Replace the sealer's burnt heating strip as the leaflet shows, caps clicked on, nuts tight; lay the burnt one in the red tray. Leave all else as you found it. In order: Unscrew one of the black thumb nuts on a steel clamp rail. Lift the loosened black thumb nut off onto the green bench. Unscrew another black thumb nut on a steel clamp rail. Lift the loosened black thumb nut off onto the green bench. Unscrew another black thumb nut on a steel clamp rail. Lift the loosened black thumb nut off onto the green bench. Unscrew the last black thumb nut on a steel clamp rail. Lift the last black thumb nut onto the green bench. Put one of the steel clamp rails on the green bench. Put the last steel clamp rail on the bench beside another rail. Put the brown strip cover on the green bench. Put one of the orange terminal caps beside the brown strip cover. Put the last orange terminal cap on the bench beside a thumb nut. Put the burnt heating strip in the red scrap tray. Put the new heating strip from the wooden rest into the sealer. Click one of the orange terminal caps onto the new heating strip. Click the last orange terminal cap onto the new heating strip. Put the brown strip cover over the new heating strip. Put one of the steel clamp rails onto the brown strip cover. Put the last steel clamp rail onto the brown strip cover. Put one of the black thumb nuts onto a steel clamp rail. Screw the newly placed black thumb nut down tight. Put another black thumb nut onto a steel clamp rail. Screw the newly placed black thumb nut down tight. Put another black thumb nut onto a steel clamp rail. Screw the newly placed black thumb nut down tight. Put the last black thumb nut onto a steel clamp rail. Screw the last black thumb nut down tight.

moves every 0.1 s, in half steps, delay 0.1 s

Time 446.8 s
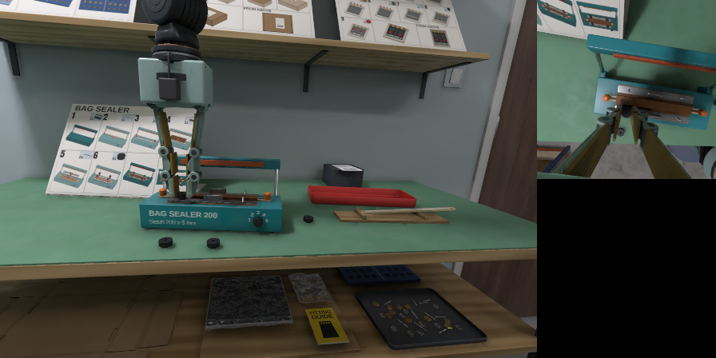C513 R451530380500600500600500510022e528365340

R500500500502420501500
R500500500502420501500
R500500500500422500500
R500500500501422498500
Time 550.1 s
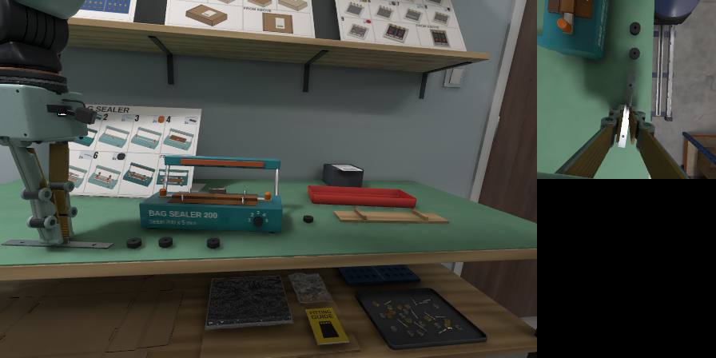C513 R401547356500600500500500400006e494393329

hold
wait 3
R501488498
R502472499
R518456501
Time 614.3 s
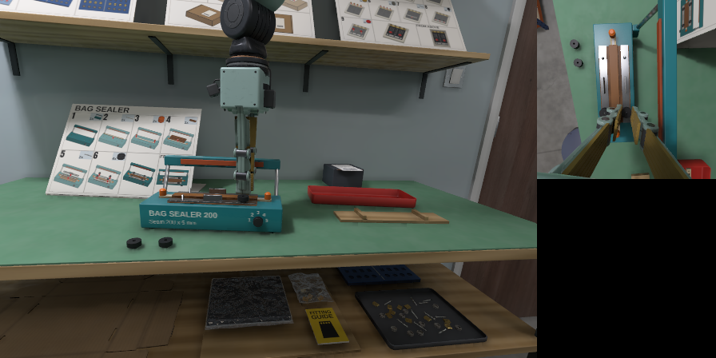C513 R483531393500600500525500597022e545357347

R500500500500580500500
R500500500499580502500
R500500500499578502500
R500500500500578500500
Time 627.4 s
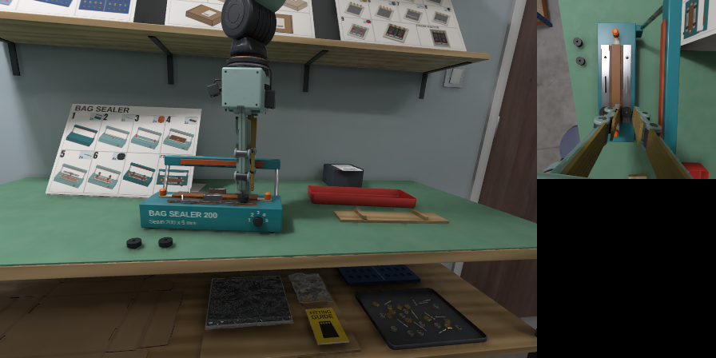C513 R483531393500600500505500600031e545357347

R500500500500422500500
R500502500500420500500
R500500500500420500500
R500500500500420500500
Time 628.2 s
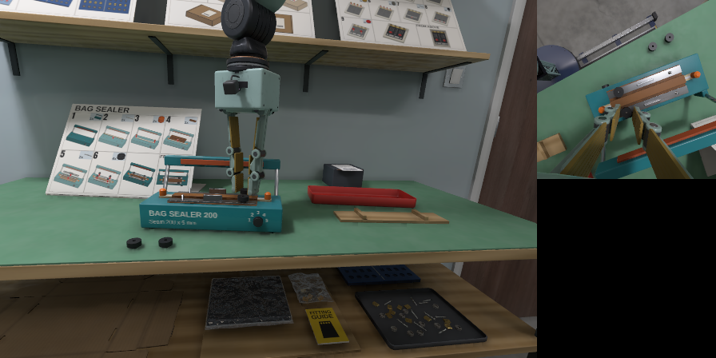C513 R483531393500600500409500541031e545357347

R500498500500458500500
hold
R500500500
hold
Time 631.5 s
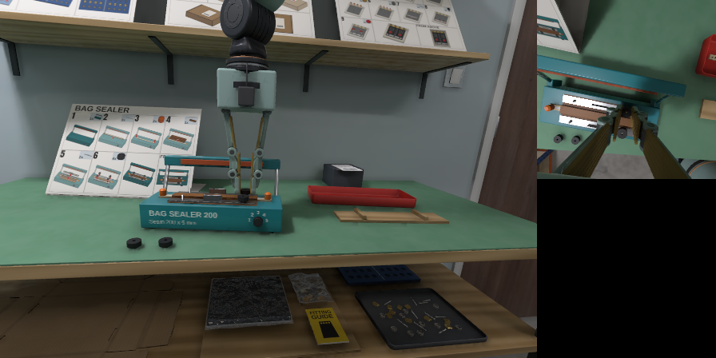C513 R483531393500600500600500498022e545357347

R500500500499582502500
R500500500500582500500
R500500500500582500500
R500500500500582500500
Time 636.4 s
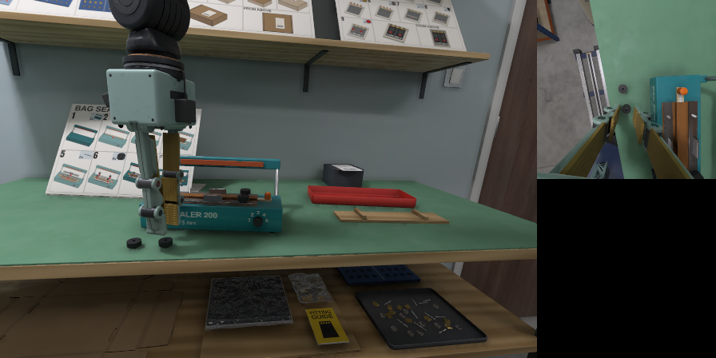C513 R450540358500600500519500598034e522366330

R500512500
R500524500
R500530500
R500526500
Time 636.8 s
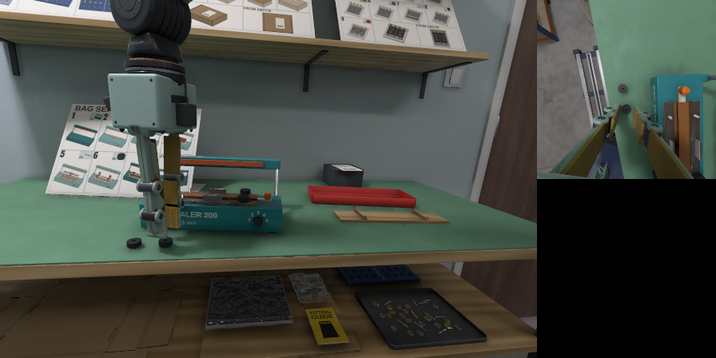C513 R450542358500600500519500598034e521367331

R500520500
R500516500
hold
hold
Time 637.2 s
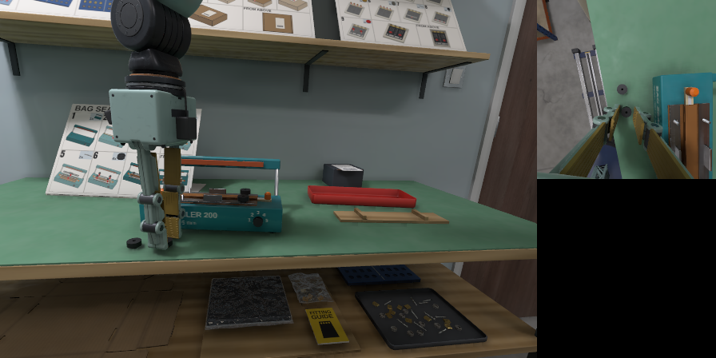C513 R450547358500600500519500598034e518369332

hold
hold
R500500500500500500484
hold
hold
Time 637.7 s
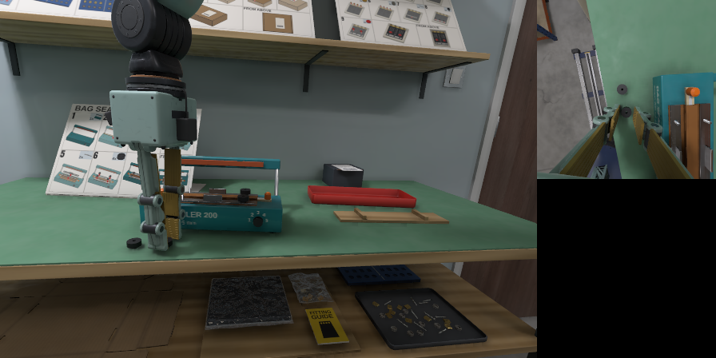C513 R450547358500600500519500598034e518369332

hold
hold
hold
R500500500500500500493
R500500500500500500504
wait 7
R500486500
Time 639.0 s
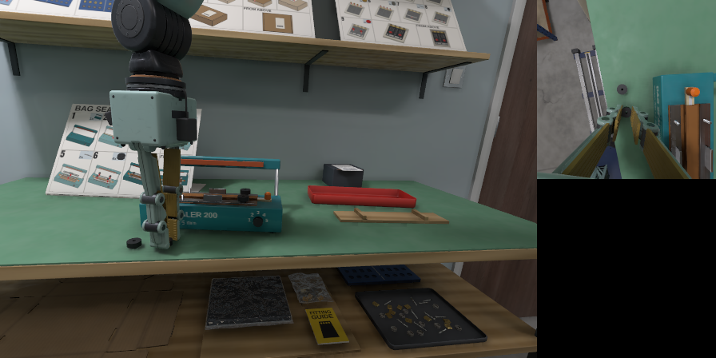C513 R450547358500600500519500598022e518369332

R500472500500494500500
R499458502500468500500
R499454504501440498500
R501448509501426498500
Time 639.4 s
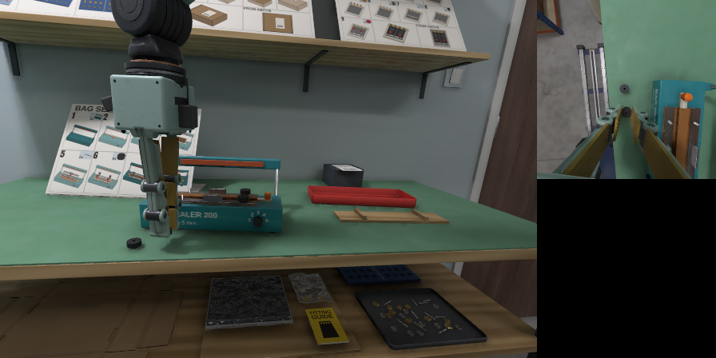C513 R450540358499600500503500600022e521367331

R500448513500424500500
R502452520500424500500
R503456526501424498500
R502462534501424498500
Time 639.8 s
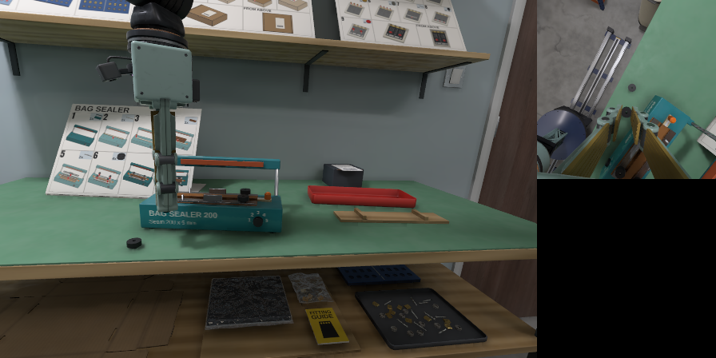C513 R450529362499600500448499585022e527362330

R500468540501426498500
R502472542500426500500
R501476546500426500500
R502484549500428500500
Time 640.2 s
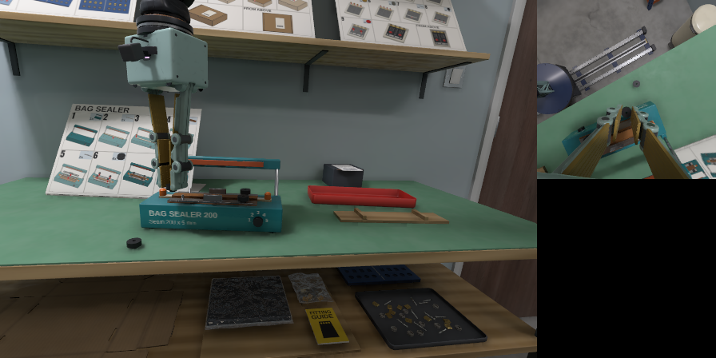C513 R450522370500600500410500543022e531360333

R502488549502428501500
R502492549502428501500
R501496551502428501500
R501502552502428499500
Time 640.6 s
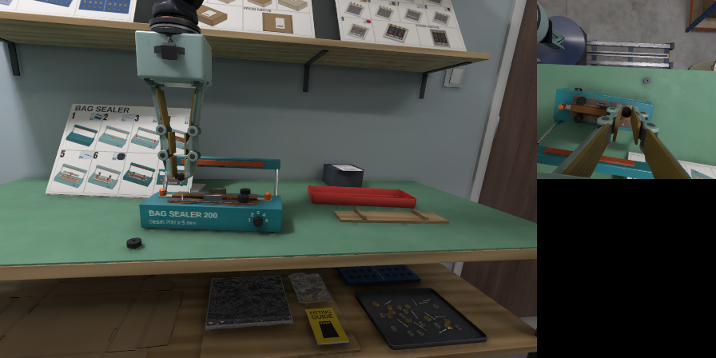C513 R451520381500600499400499490022e532361338

R501506551502428501500
R501516544502430501500
R502524536502432501500
R499528523502450501500
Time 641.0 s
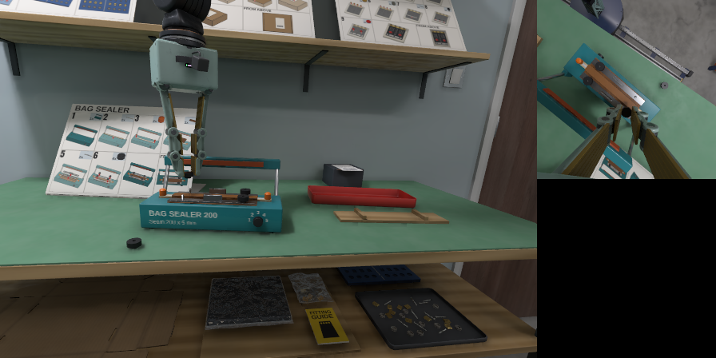C513 R451522391500600499420500440022e531364344

R501524509502476501500
R500516500
hold
R500500500
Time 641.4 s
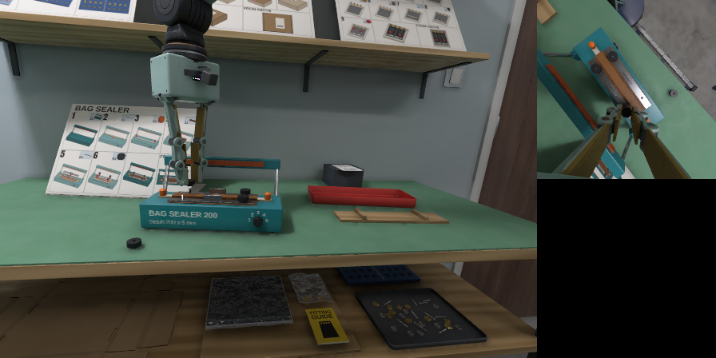C513 R451527393500600500431500428022e529367346

hold
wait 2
R500502500
R500504500
R500506500
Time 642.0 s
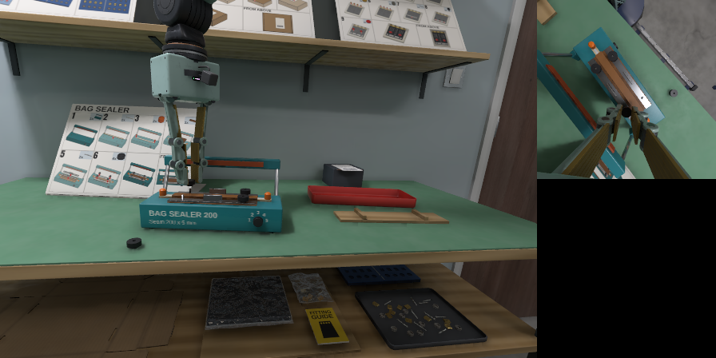C513 R451527393500600500431500428022e529367346

R502508501
R502508501
R500510500
R500510500
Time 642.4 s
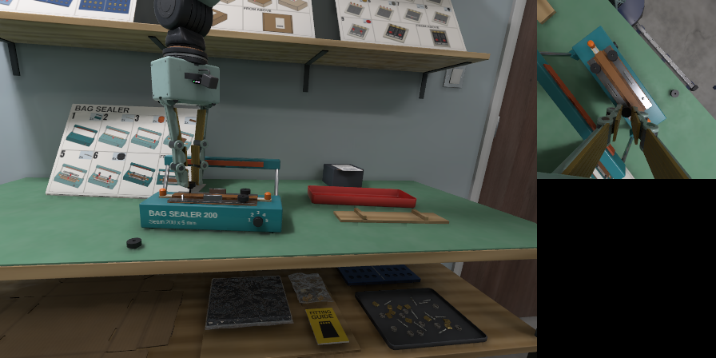C513 R451528393500600500431500428022e528367347

R500510500
R500508500
R500506500
R500502500501500498500
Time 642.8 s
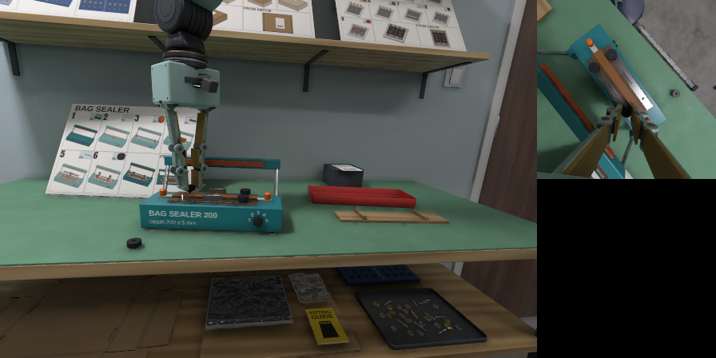C513 R451530393499600500431499428023e528368347

R500502500
hold
hold
R500502500500520500500
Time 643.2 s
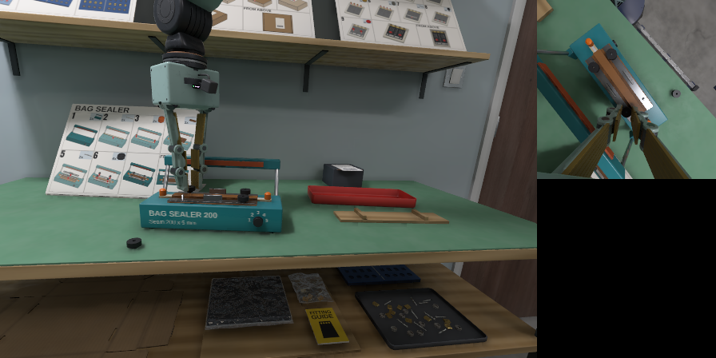C513 R451530393500600500431500428022e527368347

R500502500500554500500
R502502501500574500500
R500502500500580500500
R500502500501580498500
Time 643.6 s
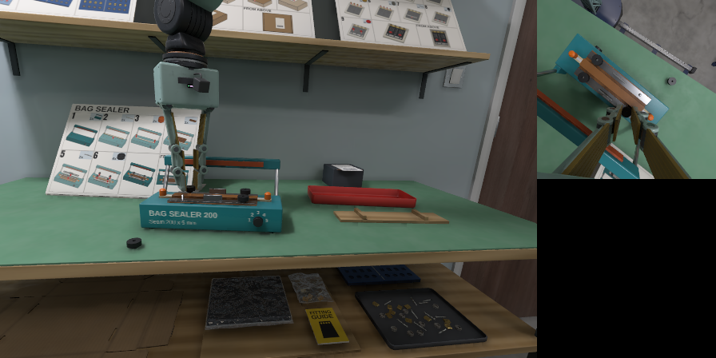C513 R451530393500600500411500454022e527368347

R500502500501580498500
R500502500500580500500
R500502500502580501500
R500502500502580501500
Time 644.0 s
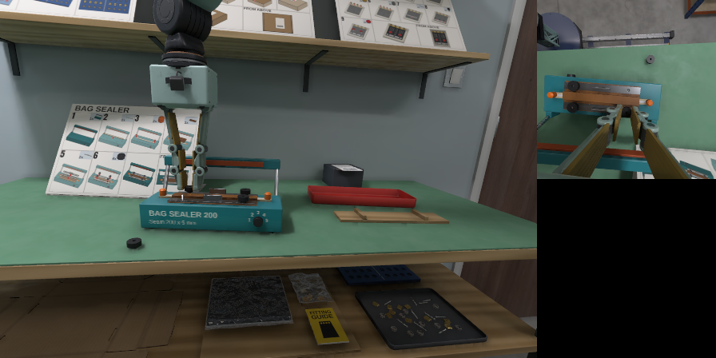C513 R451530393501600500401501513022e527368347

R500502500500580500500
R500502500499580502500
R500502500500580500500
R500502500500578500500
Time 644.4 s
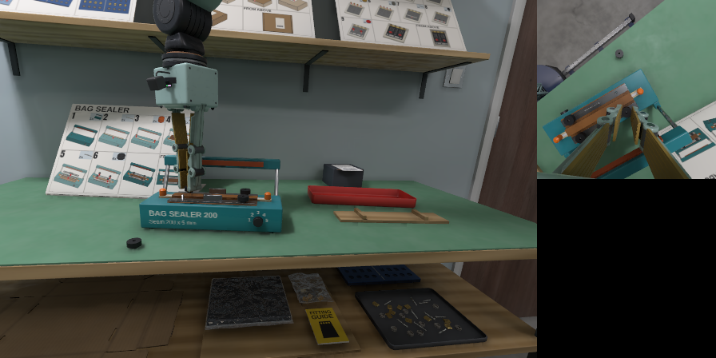C513 R451530393500600500426500568022e527368347

R500502500500578500500
R500502500500580500500
R500502500500580500500
R500502500500580500500
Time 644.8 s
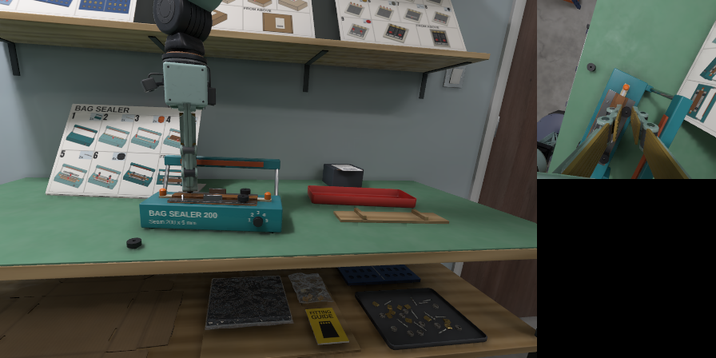C513 R451530393500600500477500597022e527368347

R500502500500580500500
R500502500500580500500
R500502500500578500500
R500502500500578500500
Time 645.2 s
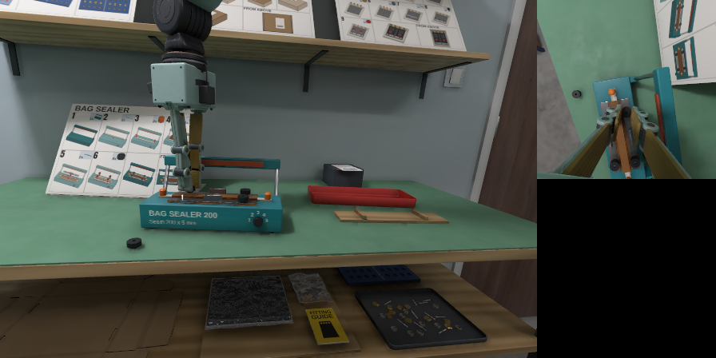C513 R451530393501600500537500593022e527368347

R500502500500580500500
R500502500500580500500
R500502500502580501500
R500502500502580501500
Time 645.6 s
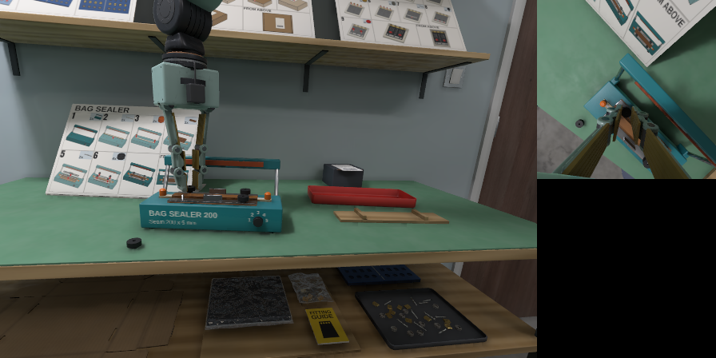C513 R451530393500600500583500556022e527368347

R500502500500580500500
R499502502498578499500
R499502502500578500500
R500502500502580501500
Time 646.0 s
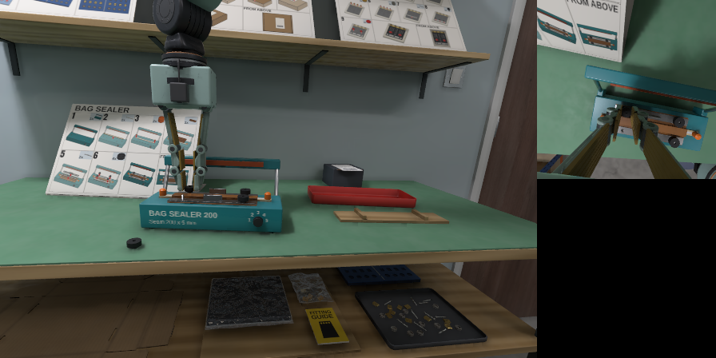C513 R451530393501600500600499499022e527368347

R500502500502580501500
R500502500500580500500
R501502502499580502500
R501502502499578502500
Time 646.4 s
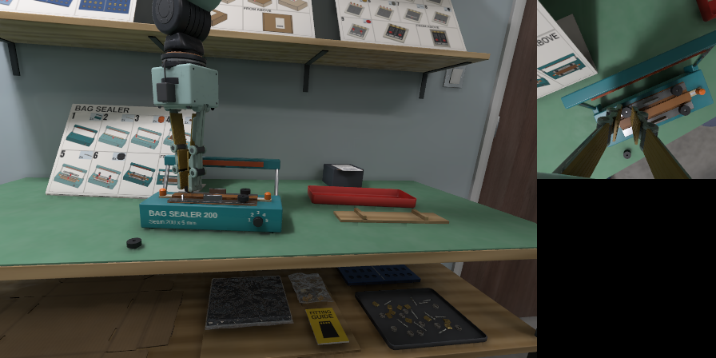C513 R451531393501600500581500442022e527368347

R502502501500578500500
R500502500501580498500
R500502500500580500500
R502502501500570500500
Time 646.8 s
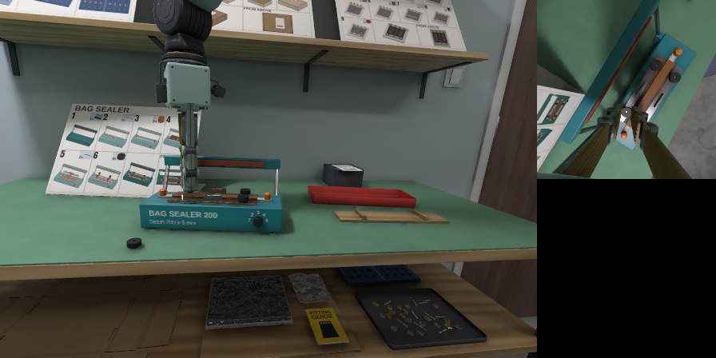C513 R451531393501600500534500406022e527368347

R502502501500540500500
hold
hold
R500500500501500498500
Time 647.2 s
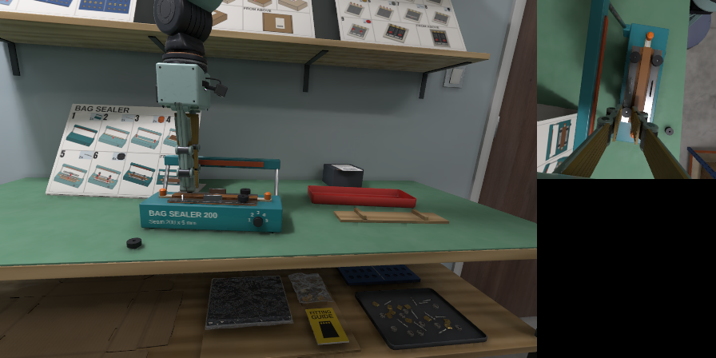C513 R451531393500600500502500400022e527368347

hold
hold
hold
hold
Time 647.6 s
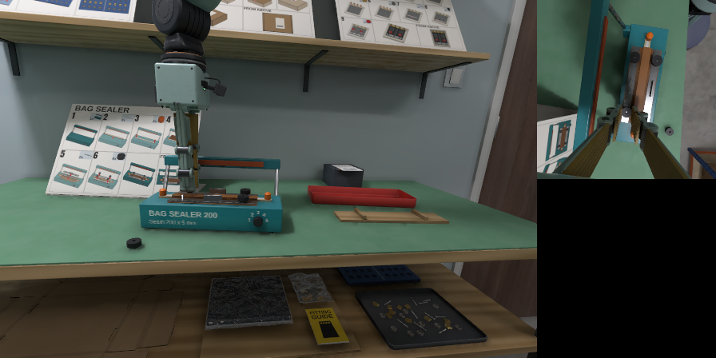C513 R451531393501600500502500400022e527369347

R500500500
R500500500501500498500
hold
R500500500500500500500
R500500500499500502510
R500500500499500502508
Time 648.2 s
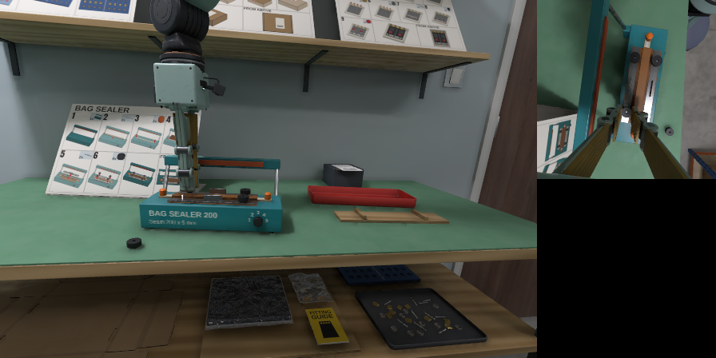C513 R451531393502600500502500400022e526369347

hold
hold
hold
hold
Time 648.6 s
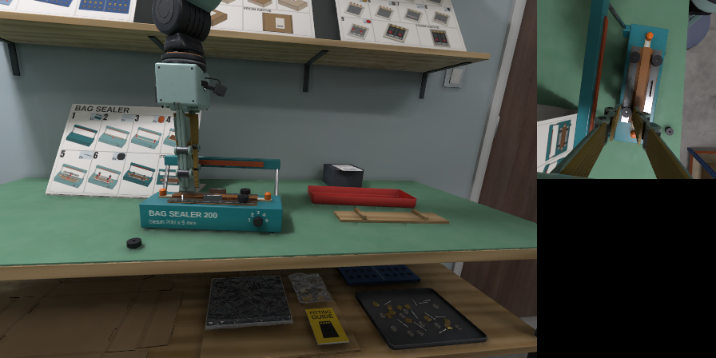C513 R451531393501600500502500400031e527369347

R500500500499490502500
R500500500499464502500
R502500501499442502500
R500502500500434500500
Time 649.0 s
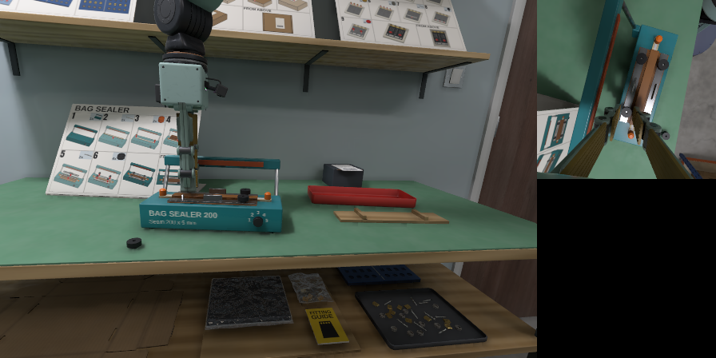C513 R451530393500600500519500402031e527368347

R500502500500428500500
R500500500500422500500
R502500501500420500500
R500500500500420500500
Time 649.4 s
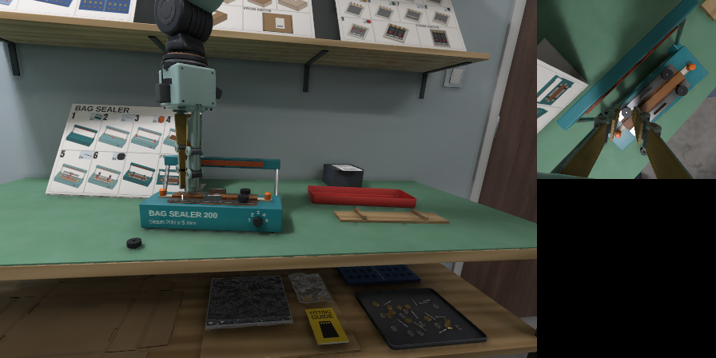C513 R451531393500600500569500427031e527368347

R500500500500422500500
R500500500500422500500
R500500500500420500500
R500500500500420500500
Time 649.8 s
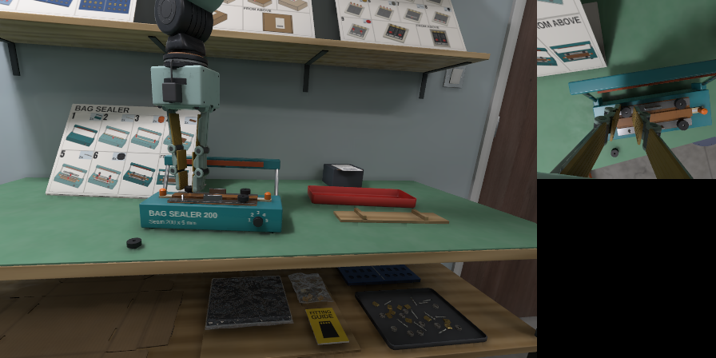C513 R451531393500600500598500479031e527368347

R500500500500420500500
R500500500500422500500
R500500500500422500500
R500500500500420500500
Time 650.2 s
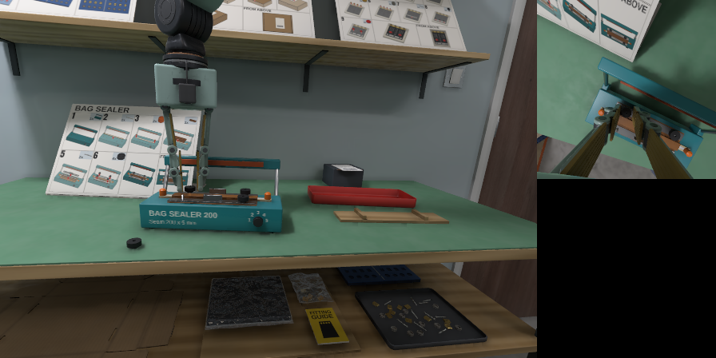C513 R451531393500600500593500538031e527368347

R500500500500420500500
R500500500500420500500
R500500500500422500500
R500500500500422500500
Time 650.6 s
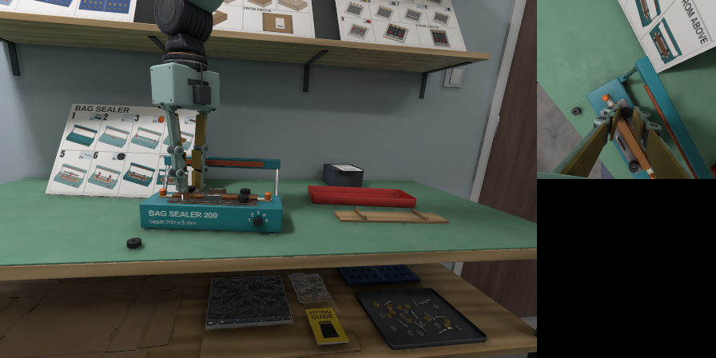C513 R451531393500600500554500584031e527368347

R500500500500420500500
R500500500500420500500
R500500500500420500500
R500500500500422500500
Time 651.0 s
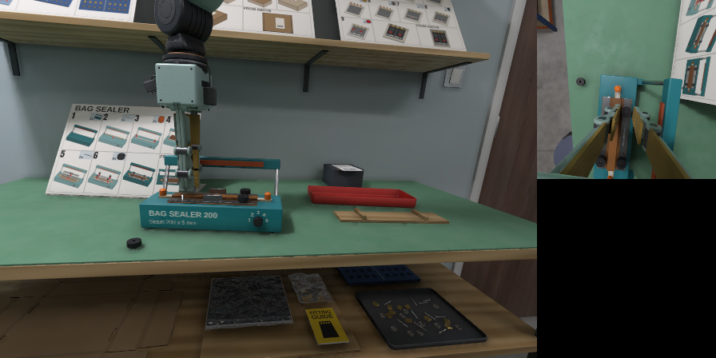C513 R451531393500600500497500600031e527368347

R500500500500422500500
R500500500500422500500
R500500500500420500500
R500500500500420500500
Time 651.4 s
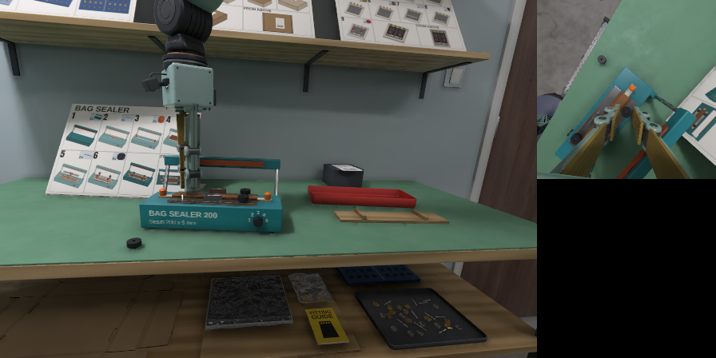C513 R451531393500600500441500581031e527368347

R500500500500422500500
R500500500500422500500
R500500500500420500500
R500500500500420500500
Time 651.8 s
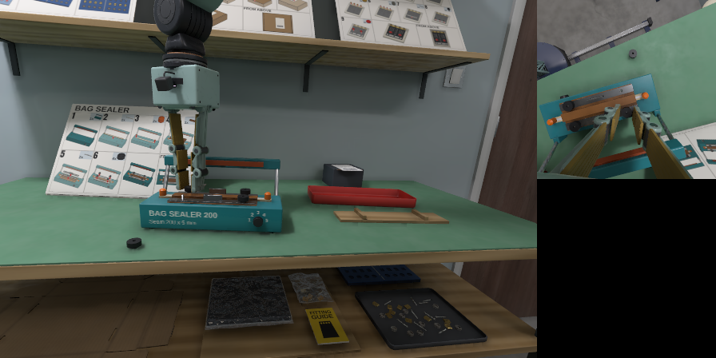C513 R451531393500600500406500533031e527368347

R500500500500440500500
R500500500499472502500
hold
R500500500500500500500
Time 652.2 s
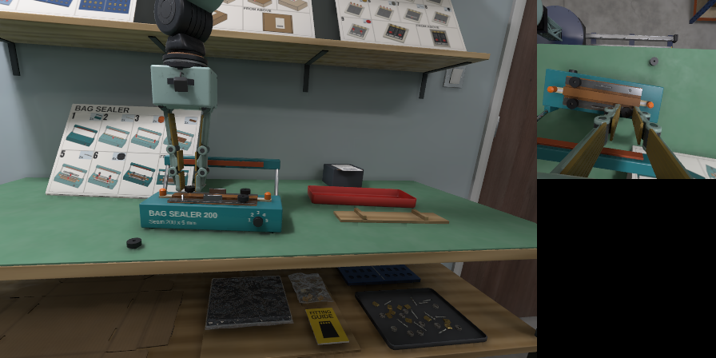C513 R451531393500600500400500498031e527368347

hold
hold
R500500500500500500487
hold
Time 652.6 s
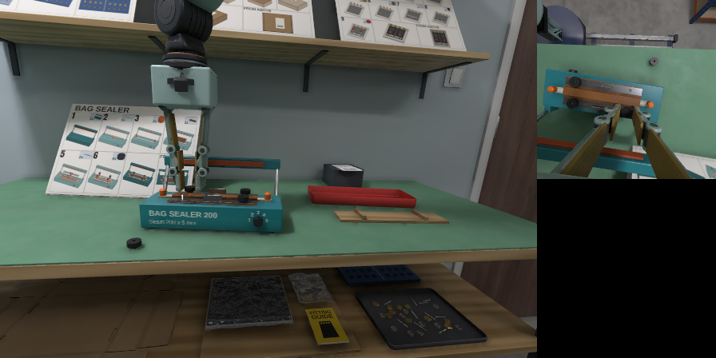C513 R451531393500600500400500498031e527368347

hold
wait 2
R500500500500500500493
R500500500500518500504
R500500500500550500500
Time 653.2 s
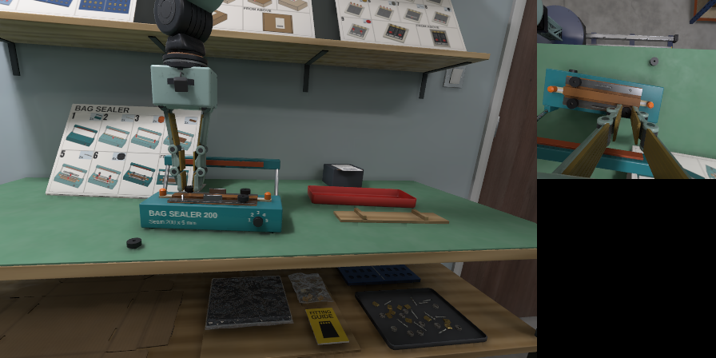C513 R451531393500600500400500497022e527368347

R500500500500574500500
R500500500500580500500
R500500500500578500500
R500500500500578500500
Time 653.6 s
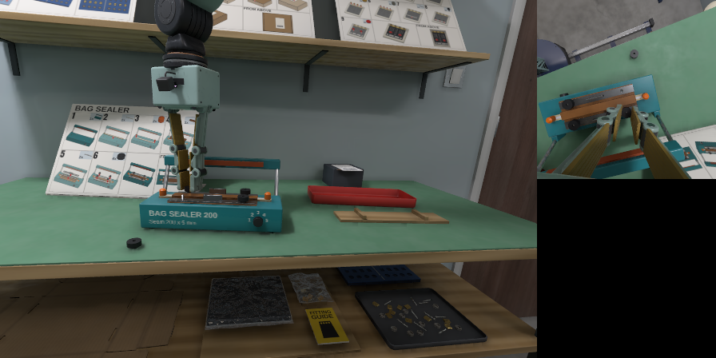C513 R451531393500600500410500544022e527368347

R500500500500580500500
R500500500500580500500
R500500500500580500500
R500500500500580500500
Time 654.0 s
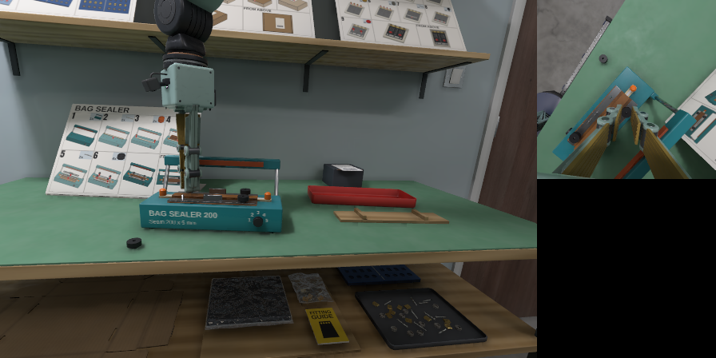C513 R451531393500600500451500587022e527368347

R500500500500578500500
R500500500500578500500
R500500500500580500500
R500500500500580500500
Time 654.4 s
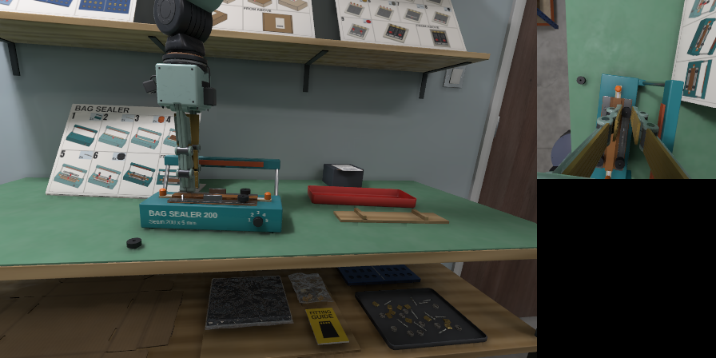C513 R451531393500600500509500600022e527368347

R500500500500580500500
R500500500500580500500
R500500500500578500500
R500500500499578502500
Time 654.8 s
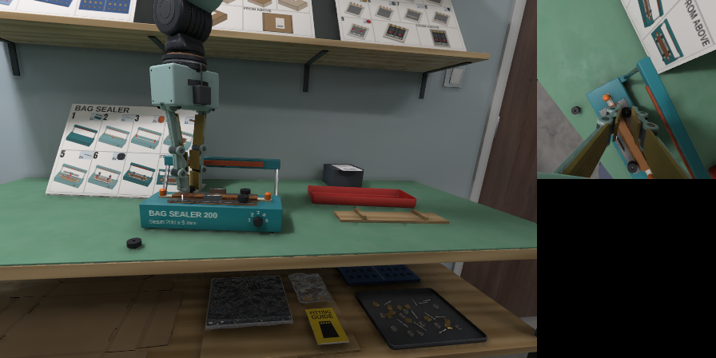C513 R451531393500600500564500577022e527368347

R500500500499580502500
R500500500500580500500
R500500500500580500500
R500500500500580500500
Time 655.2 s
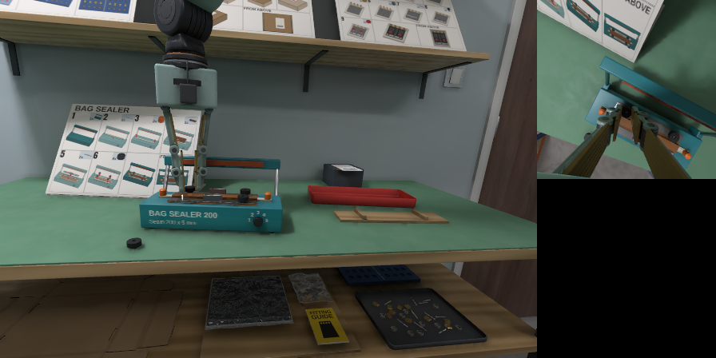C513 R451531393500600500596500527022e527368347

R500500500500578500500
R500500500500578500500
R500500500500580500500
R500500500499580502500
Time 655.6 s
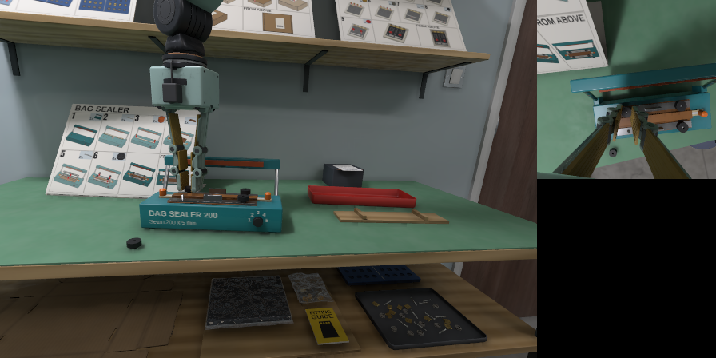C513 R451531393500600500595500468022e527368347

R500500500499580502500
R500500500500580500500
R500500500500578500500
R500500500500578500500
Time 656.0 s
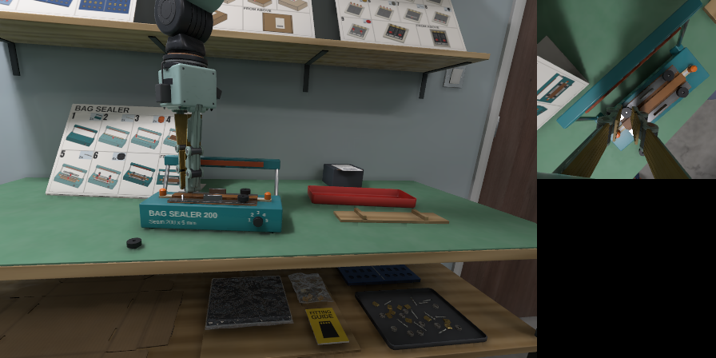C513 R451531393500600500559500419022e527368347

R500500500500580500500
R500500500500568500500
R500500500500536500500
hold
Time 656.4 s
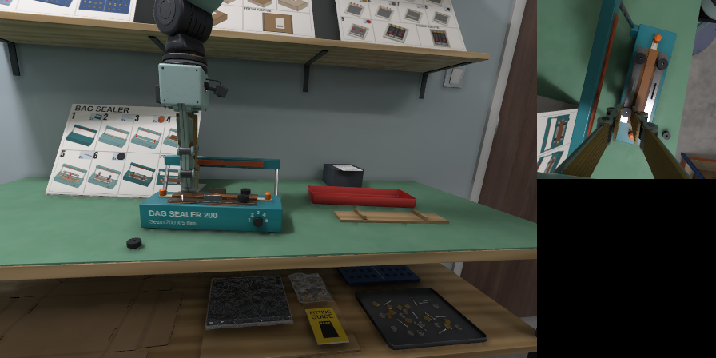C513 R451531393500600500506500400022e527368347

hold
R500500500500500500510
R500500500500500500508
hold
hold
